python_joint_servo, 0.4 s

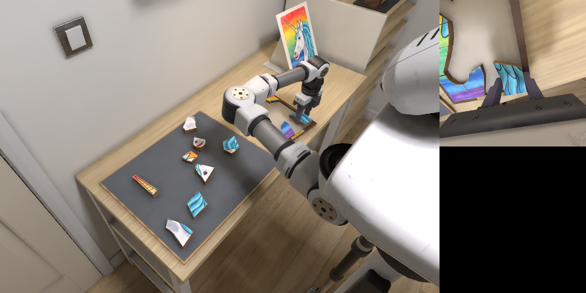R joints 5 94 93 100 87 87 -96, 542 -420 40, 1 2 -100, -14 -99 -2, 44. Torso joints 529. Base. Camera 188 458 842, 45 -49 -74, -74 -67 0
arm.servo_j([0.086, 1.643, 1.622, 1.739, 1.512, 1.525, -1.682])
arm.gripper.move(0.044)
torso.move(0.529)
base.move(0.000, 0.000, 0.000)

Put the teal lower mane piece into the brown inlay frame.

arm.servo_j([0.078, 1.630, 1.627, 1.748, 1.525, 1.503, -1.683])
arm.gripper.move(0.034)
